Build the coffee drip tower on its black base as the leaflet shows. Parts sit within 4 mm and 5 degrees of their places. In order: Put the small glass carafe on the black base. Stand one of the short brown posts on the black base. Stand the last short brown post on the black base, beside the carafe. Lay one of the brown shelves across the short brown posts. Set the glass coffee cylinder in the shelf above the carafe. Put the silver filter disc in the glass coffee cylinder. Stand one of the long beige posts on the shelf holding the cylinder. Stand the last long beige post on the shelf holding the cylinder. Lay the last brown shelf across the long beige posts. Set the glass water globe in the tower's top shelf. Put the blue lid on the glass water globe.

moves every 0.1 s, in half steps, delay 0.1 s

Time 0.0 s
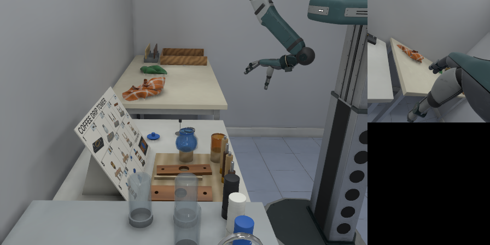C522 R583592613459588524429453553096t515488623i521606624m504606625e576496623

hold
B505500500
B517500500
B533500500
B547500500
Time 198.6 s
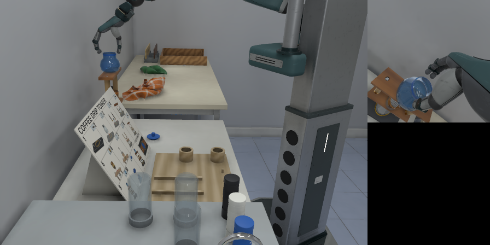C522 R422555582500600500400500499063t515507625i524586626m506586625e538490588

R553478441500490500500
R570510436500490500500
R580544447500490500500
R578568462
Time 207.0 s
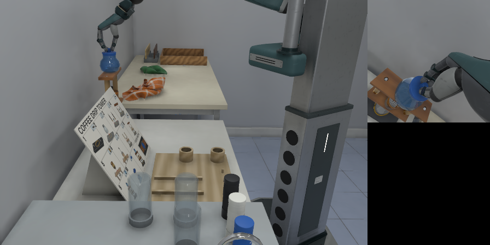C522 R422554583500600500400500499007t515535624i524556626m506557625e539489588

Rt501508498i499495498m500497499
Rt500503500i500498500m500499500
Rt500499500i500501500m500501500
Rt500497500i500503500m500503500
Rt500495500i500505500m500505500
Rt500485499i500515499m500516500
Rt500488499i500515499m500514500
Rt500493500i500510500m500509500
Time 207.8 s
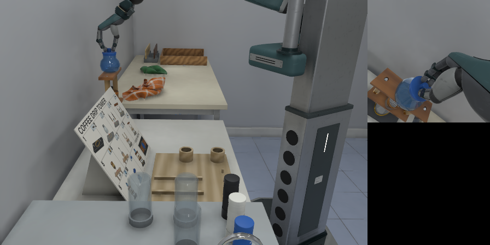C522 R422554583500600500400500499015t515530625i524560626m506561625e539489588

hold
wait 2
Rm501500500
R500498500
R500486500
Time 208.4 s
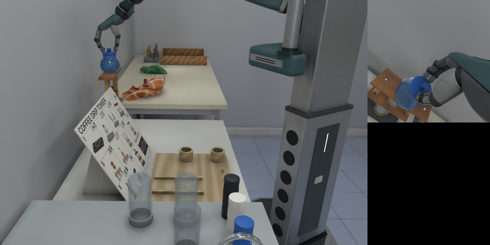C522 R422554583500600500400500499036t515521624i524573626m506572625e539489588

R502472502
R510464501
R522468501
R536476501
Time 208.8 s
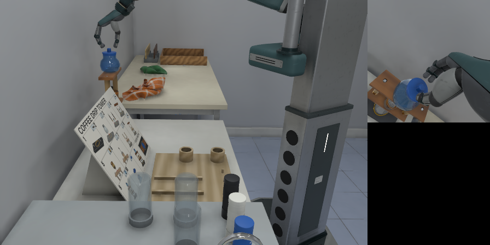C522 R423550583500600500400500499036t515521624i524573626m507572625e540487588

R549482502
R565484502
R579482502
R583480503500502498500
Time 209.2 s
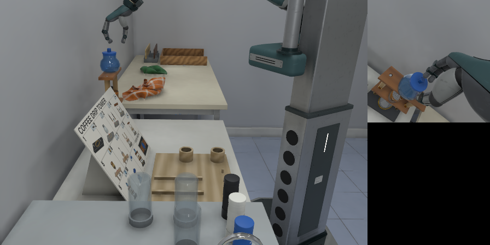C522 R432546583499600500400499499036t515521624i524573626m507572625e548473588

R579482504
R563488502
R543492502
R522494501
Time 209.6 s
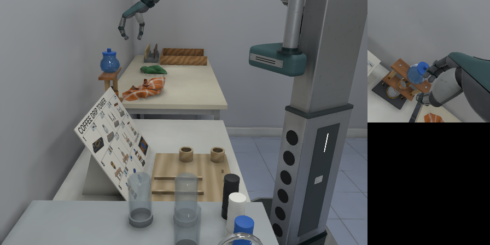C522 R448542584500600500400500499036t515521624i524573626m507572625e560459589

hold
hold
hold
hold
